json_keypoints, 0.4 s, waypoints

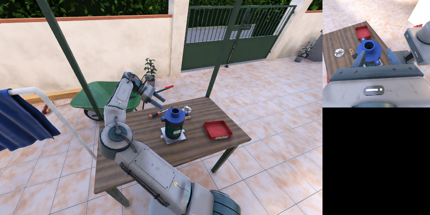R 517 217 316, -12 -83 -55, -99 7 11, 63. Base. Head 7 42. Camera 6 160 751, 73 9 -67, 12 -99 0
{"arm": {"points": [531.1, 316.6, 382.1, 557.9, 214.7, 311.3, 476.1, 220.1, 320.6]}, "base": [0.0, 0.0, 0.000], "head": [0.119, 0.738]}

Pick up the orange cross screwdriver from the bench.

{"arm": {"points": [587.0, 402.3, 308.2, 649.1, 327.6, 226.5, 570.7, 302.3, 231.7]}, "head": [0.116, 0.738]}
